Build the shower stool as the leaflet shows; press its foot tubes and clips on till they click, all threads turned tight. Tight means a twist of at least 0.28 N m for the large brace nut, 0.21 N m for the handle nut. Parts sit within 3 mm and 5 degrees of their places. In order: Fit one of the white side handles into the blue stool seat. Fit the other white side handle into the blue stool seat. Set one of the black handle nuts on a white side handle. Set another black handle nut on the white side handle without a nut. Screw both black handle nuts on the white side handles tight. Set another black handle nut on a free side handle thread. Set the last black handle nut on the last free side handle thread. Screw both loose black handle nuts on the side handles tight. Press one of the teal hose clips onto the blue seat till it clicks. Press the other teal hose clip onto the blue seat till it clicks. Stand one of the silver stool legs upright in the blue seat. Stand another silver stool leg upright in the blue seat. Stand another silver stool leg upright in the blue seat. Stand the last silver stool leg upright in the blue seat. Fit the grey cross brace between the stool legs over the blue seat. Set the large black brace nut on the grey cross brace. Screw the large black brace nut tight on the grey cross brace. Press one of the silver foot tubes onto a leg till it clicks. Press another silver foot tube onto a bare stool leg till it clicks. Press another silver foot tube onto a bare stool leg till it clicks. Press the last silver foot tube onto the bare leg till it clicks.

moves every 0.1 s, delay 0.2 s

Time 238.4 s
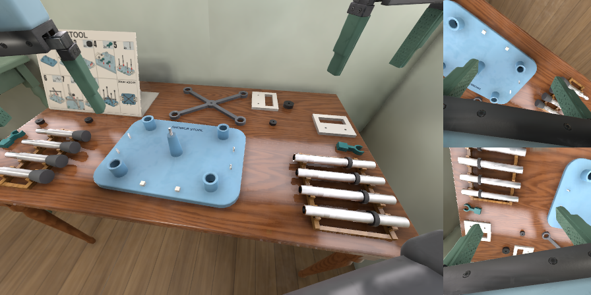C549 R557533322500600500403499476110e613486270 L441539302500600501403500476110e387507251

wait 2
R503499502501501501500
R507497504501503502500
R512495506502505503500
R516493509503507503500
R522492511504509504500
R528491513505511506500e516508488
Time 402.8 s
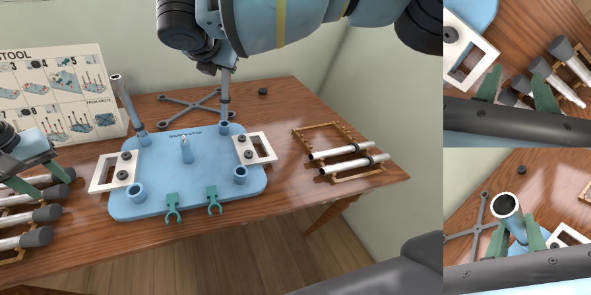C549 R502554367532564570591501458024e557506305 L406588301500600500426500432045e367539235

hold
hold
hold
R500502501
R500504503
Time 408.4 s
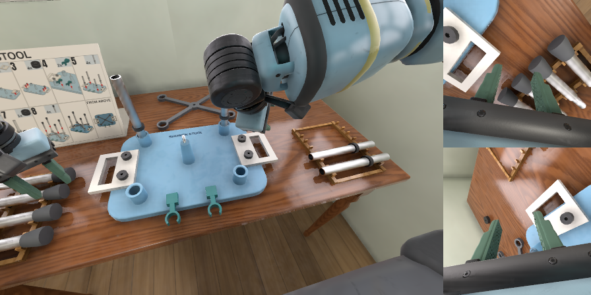C549 R531569336547573550467567433049e581512307 L406588301500600500426500432045e367539235

R531512494515534516500e523500494
R532512496516534515497e523500493
R532511498516534514500e523506494
R532511500517534513500e525509494
R533512502517534512500e523511494
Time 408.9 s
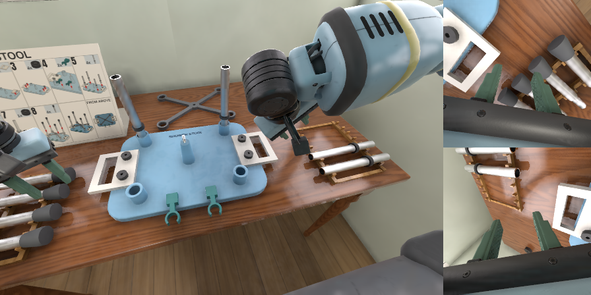C549 R548576334553575539422561489046e593515304 L406588301500600500426500432045e367539235

R533512504517534512500e524513493
R533512507518534511500e524512492
R534512509519534510500
R534511510519534509500
R534511511519534508500
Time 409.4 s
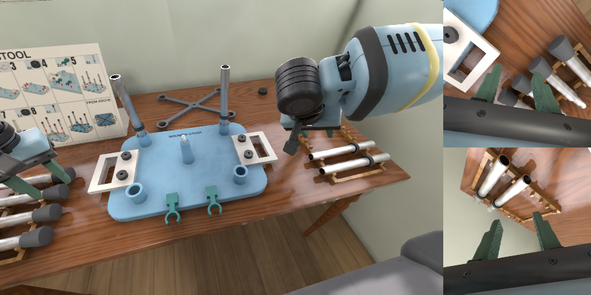C549 R566582336558577527426536556046e606521300 L406588301500600500426500432045e367539235

R534512512519534506500
R533513512519534505500e512509494
R525520509515526504500
R515527506509515502500
R507523502504506501500
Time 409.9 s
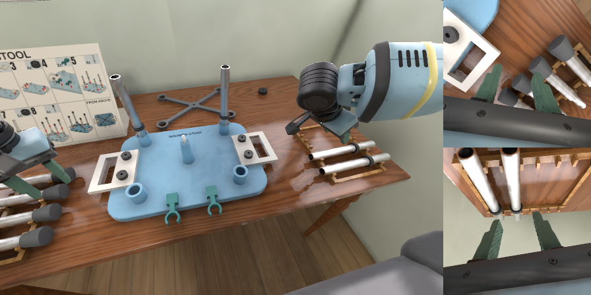C549 R583590342562577516470504595046e614528297 L406588301500600500426500432045e367539235

R501510501
hold
hold
R501510498
R503520497500499500500
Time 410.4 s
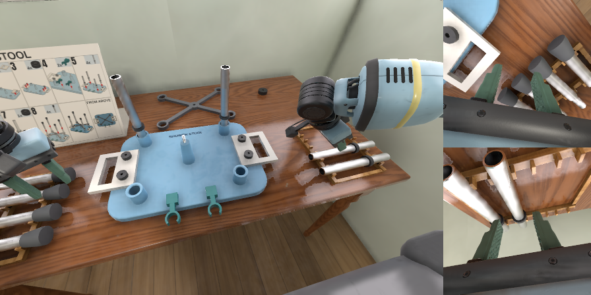C549 R584596343562577515476500597046e614531298 L406588301500600500426500432045e367539235

R503525497
R501523498500499500500
R500520500e495505504
R500516500
R500509500
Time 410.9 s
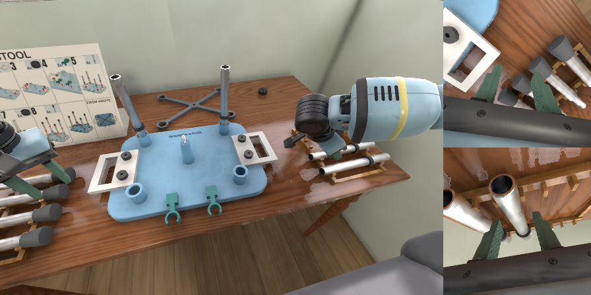C549 R585607342562577516475501597046e614536299 L406588301500600500426500432045e367539235

hold
hold
R500500500500500500460
R500500500500500500460
R500500500500500500460
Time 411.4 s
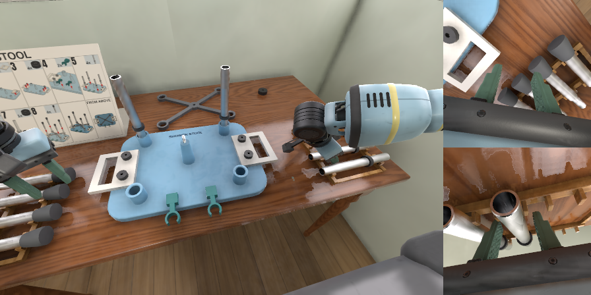C549 R585609342562577516475500597044e613536299 L406588301500600500426500432045e367539235

R500500500500500500471
hold
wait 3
R497483500500500501500
R492466498499500502500
R478456495498499506500
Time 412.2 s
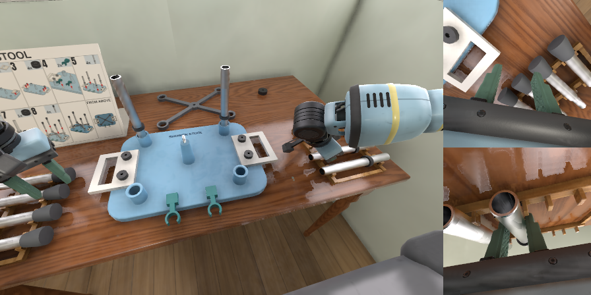C549 R585607342562577516475500597024e614535298 L406588301500600500426500432045e367539235

R464456491497497510500e496479499
R456456490497497513500e493479501
R454457489496497514500e491480502
R453459488495497514500e489481503
R451459488495496514500e485482505
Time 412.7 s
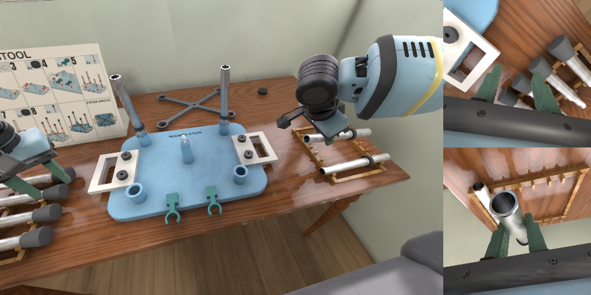C549 R567584337546588514470500596024e612525298 L406588301500600500426500432045e367539235

R449462487495496515500e483485506
R447464487495496516500e481484506
R444469486494496517500e478485507
R442473485493496517500
R439480484493496518500
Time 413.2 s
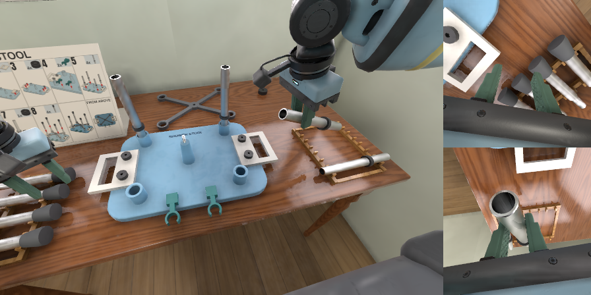C549 R539564330518598507463500593024e602517301 L406588301500600500426500432045e367539235

R436487483492495518500
R435493483492495519500e471503512
R434498483491495519500e473506511
R435499482491495519500
R435498482491495519500
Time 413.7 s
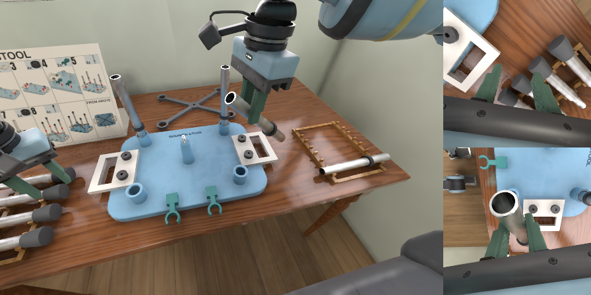C549 R506557320485599492455501589024e588517307 L406588301500600500426500432045e367539235

R435496482491496518500
R435495482490496518500e466515509
R435494482490495518500e464515507
R435493482489495518500e461520506
R435494482489496518500e459523504
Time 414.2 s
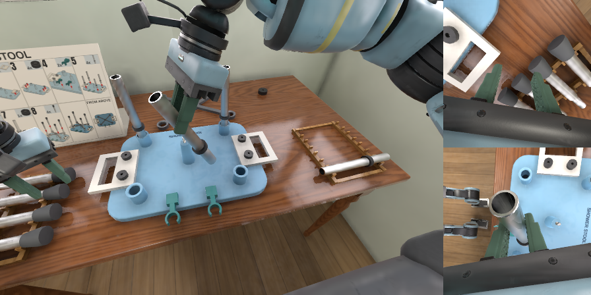C549 R471554310456585472447501585024e570524312 L406588301500600500426500432045e367539235

R439495483490496517500e461522501
R454503487492497513500
R471514492495498508500
R486512498498499504500
R496505500499500502500
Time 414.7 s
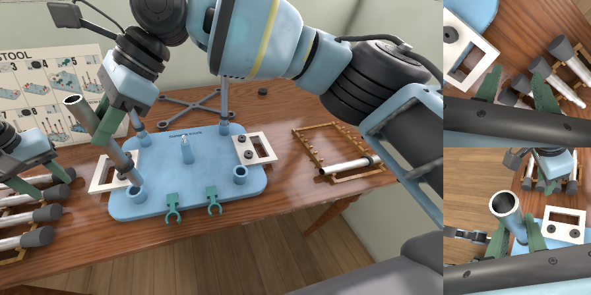C549 R445554302439566455441501581024e552536313 L406589301500600500426500432045e367539235

R500501500
hold
hold
R500503500
R501505500
R501506500
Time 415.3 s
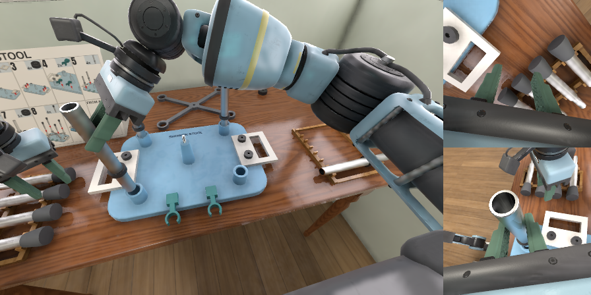C549 R443555302438564455441500581024e551537313 L406588301500600500426500432045e367539235

R501506500
R500506500
R500506500
R500506499
R500507500
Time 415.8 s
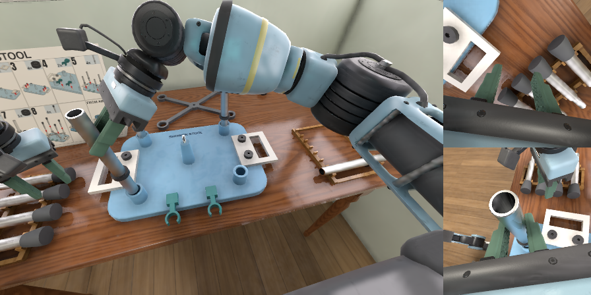C549 R444558302438564455441501581024e552539313 L405588301500600500426500432045e367539235

R500506500
R500506500
R500505499
R500505500
R500506500
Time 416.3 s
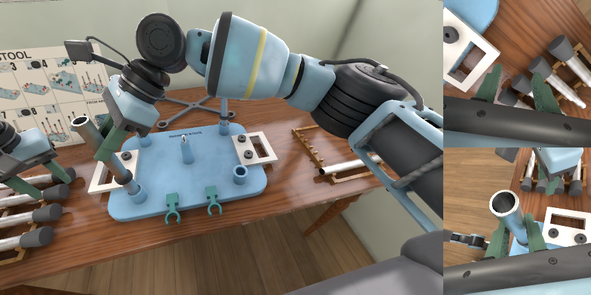C549 R444561302438564455441501581024e552541313 L405588301500600500426500432045e367539235

R500506500
R500506499
R501505499
R501505499
R500506500
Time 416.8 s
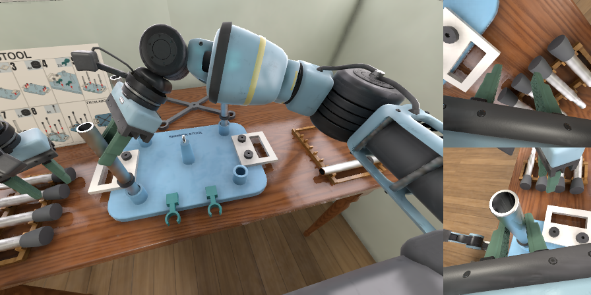C549 R444565302438564455441500581024e553543313 L406588301500600500426500432045e367539235

R500506499
R500506499
R501506499
hold
hold
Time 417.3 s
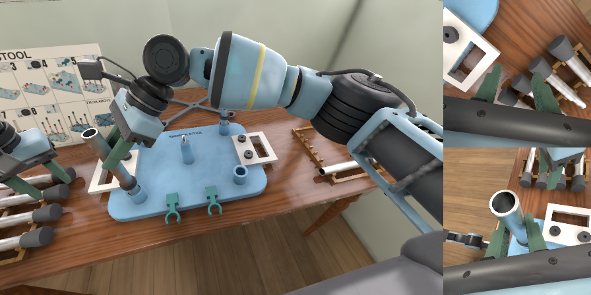C549 R444567301438564455442500581024e554545313 L406588301500600500426500432045e367539235

hold
R500500500500500500500
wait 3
R500500500500500500528
hold
hold
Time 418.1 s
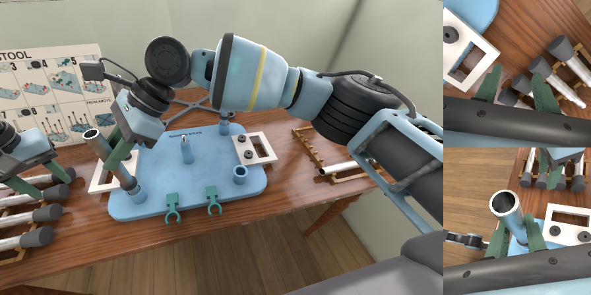C549 R444567301437564455442499581026e554545313 L406588301500600500426500432045e367539235

hold
R501498501
R508488506500500499500
R519478511500500498500
R535477516503501495500
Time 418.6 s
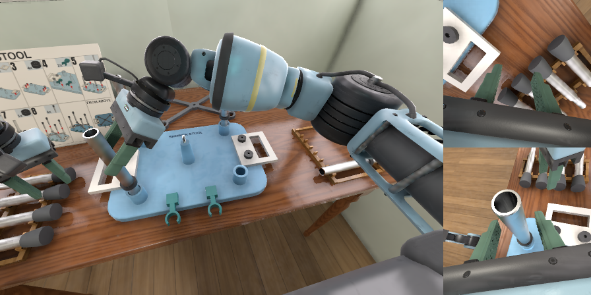C549 R445566302437564455442500581052e555544314 L406588301500600500426500432045e367539235

R549484517506503491500
R559498515509504486500e542476499
R564511512511505483500e544477496
R564517511511505482500e543481493
R565518510511505481500e539482491
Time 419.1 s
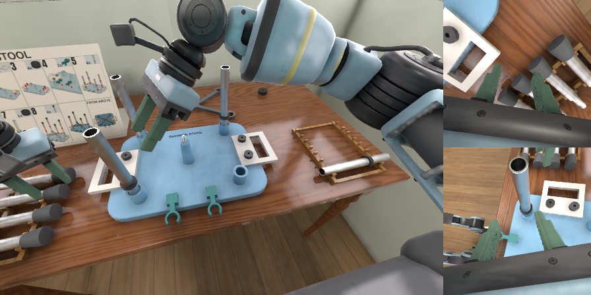C549 R468560310447577465445500584052e574533313 L406588301500600500426500432045e367539235

R566519510511505480500e536484490
R566518510510505480497
R566516510510505480500
R567516510510505480500
R567516510509505480500e530495486
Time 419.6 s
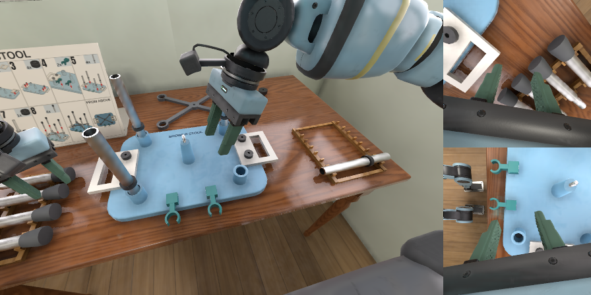C549 R503569315475596487454500589049e594526307 L406588301500600500426500432045e367539235

R567516510508505479500e527495486
R566515510508505479500e525497486
R566515510508505479497e525502486
R567515509508505479500e524502485
R567514509507505479500
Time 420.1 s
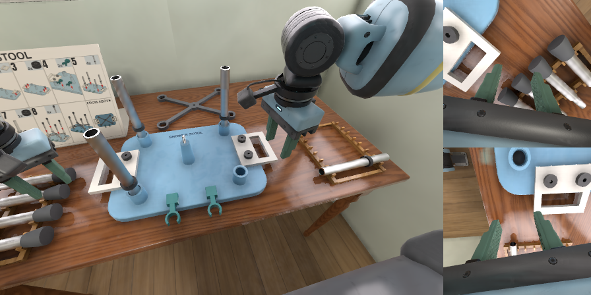C549 R538578321511599504462500593049e609525300 L406589301500600500426500432045e367539235

R567513508507505479500
R567514508506505478500
R565515508506505478500e519510486
R561516507505505480500e516510487
R543522505504504486500e511511492
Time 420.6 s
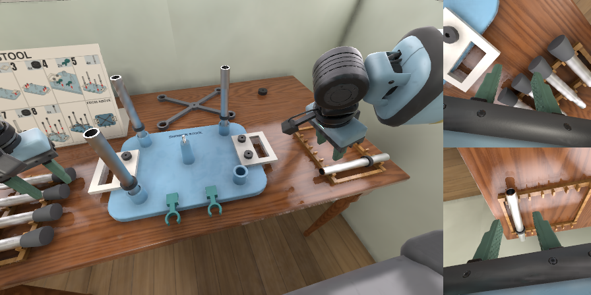C549 R574585326547587514471500596046e621530292 L405588301500600500426500432045e367539235

R523528503502502492500e503511499
R508520502501500496500
hold
hold
hold
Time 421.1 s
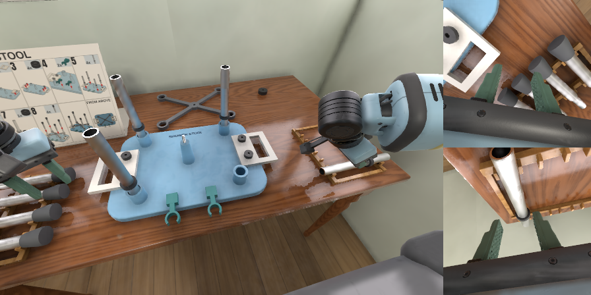C549 R590595328563576516476500597046e624534290 L406588301500600500426500432045e367539235

R499512501
R499522503499499500500
R500526503
R500524501500499501500
R500521500
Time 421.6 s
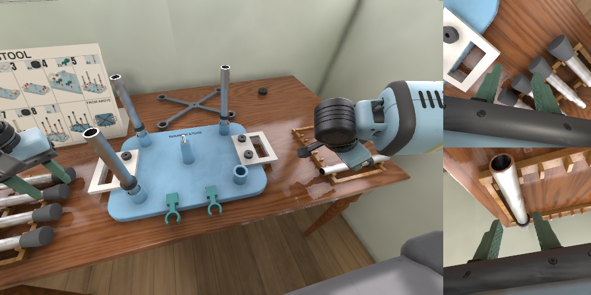C549 R589601328563576516475501597046e622536291 L406588301500600500426500432045e367539235

R500517500
R500510500
hold
hold
R500501500500500500460
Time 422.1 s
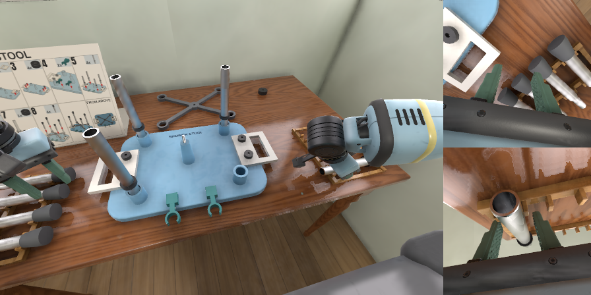C549 R589610328562577516475500597046e622539292 L406588301500600500426500432045e367539235

R500501500500500500460
R500500501500500500464
hold
hold
hold
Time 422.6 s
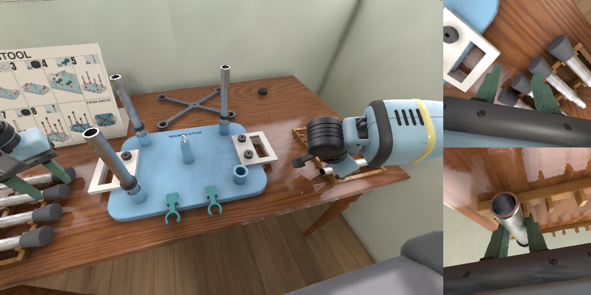C549 R589610328562577516475500597024e622539292 L406588301500600500426500432045e367539235

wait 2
R497482499500500501500e503490497
R493463499499500504500e505482494
R481451497497499510500
R470448496495499516500
R463446495495499520500
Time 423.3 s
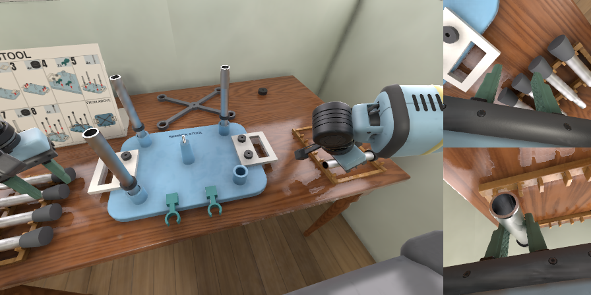C549 R585597328556582515474500597024e623534290 L406588301500600500426500432045e367539235

R460447494494499522500e500480496
R454450494493498525500e496480499
R447456493492498528500
R439468491490498532500
R431478490488498537500
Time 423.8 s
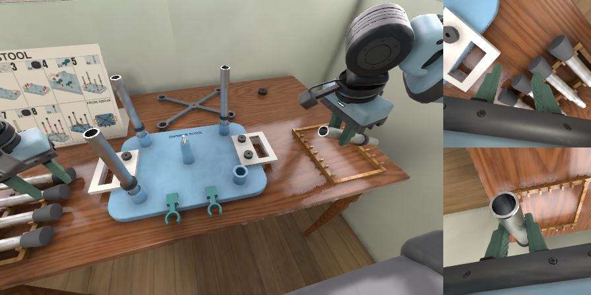C548 R562570324516599505471500596024e623525289 L406588301500600500426500432045e367539235

R427484490488497539500e494505507
R427482489488497539500
R429475489487498538500
R434472490487498536500
R449483493490499528500
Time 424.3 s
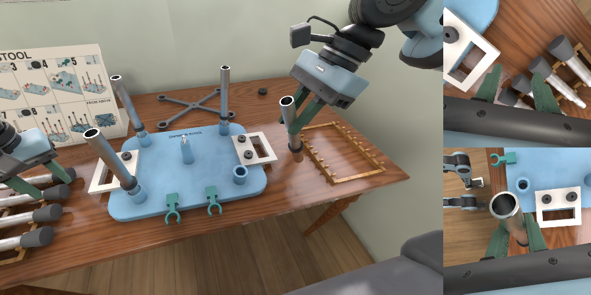C549 R525558318451585482466500594024e619528293 L405589301500600500426500432045e367539235

R466498495493499519500
R482504498496500510500
R494502500499500504500
R499501500500500501500
Re501497499
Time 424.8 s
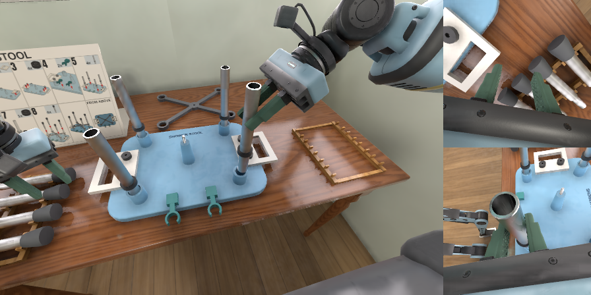C549 R509554316428564473464500593024e616535296 L406589301500600500426500432045e367539235

hold
hold
hold
R500502501
R499504501
R498506501
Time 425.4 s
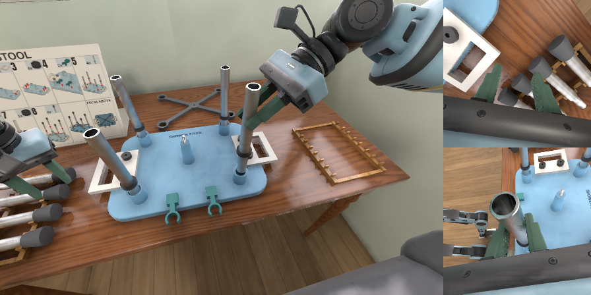C549 R509554316428564473464500593024e616534296 L406589301500600500426500432045e367539235

R499506501
R500506500
R500505500
R500505500
R500506500
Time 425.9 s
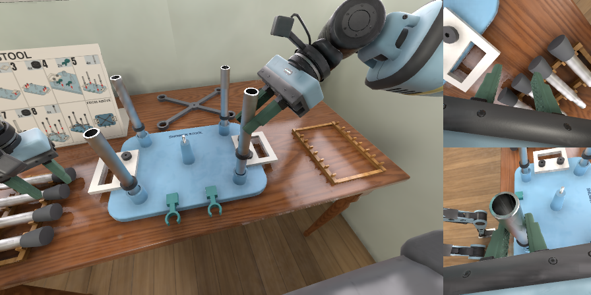C549 R509557316428564473464500593024e616535297 L406589301500600500426500432045e367539235

R500506500
R500507499499499500500
R500506500
R500506499
R500505499
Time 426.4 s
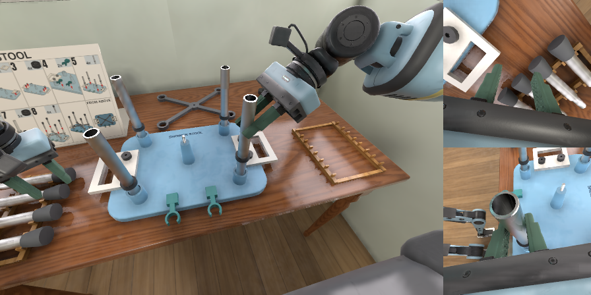C549 R509561316429564472464500593024e616537297 L405589301500600500426500432045e367539235

R500505499
R500506500
R500506500
R500505499
R500505499
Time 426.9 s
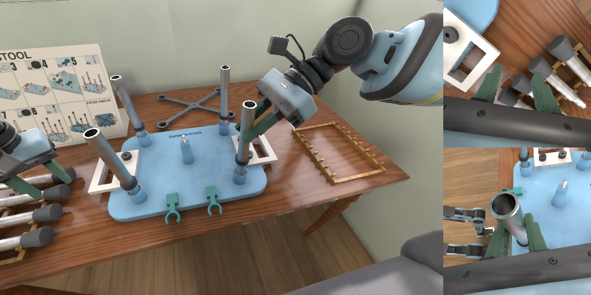C549 R509564316429564472464500593024e616538297 L406589301500600500426500432045e367539235

R500506499
R500506500
R500506500
R500506500
R500506499
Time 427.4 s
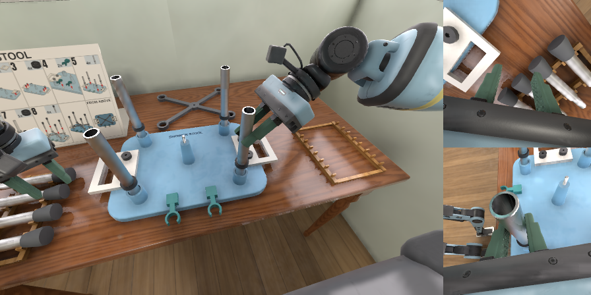C549 R509567316429564472464500593024e617539296 L406589301500600500426500432045e367539235

R500505499
hold
hold
R500500500
hold
hold
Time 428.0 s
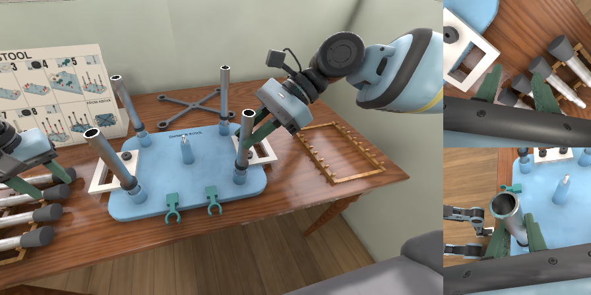C549 R509568316428564472464500593024e617540296 L406589301500600500426500432045e367539235

R500500499500500500500
hold
hold
R499500500499500500528
hold
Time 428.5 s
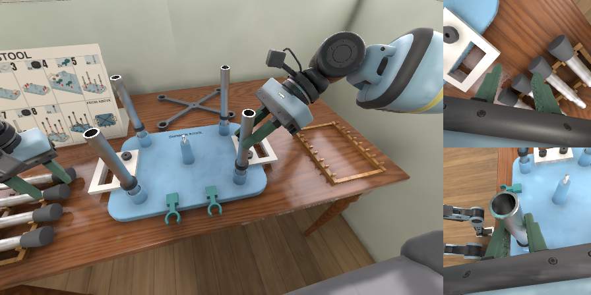C549 R509568316428564472464500593024e617540296 L406589301500600500426500432045e367539235

hold
R500500500
hold
hold
R505493501
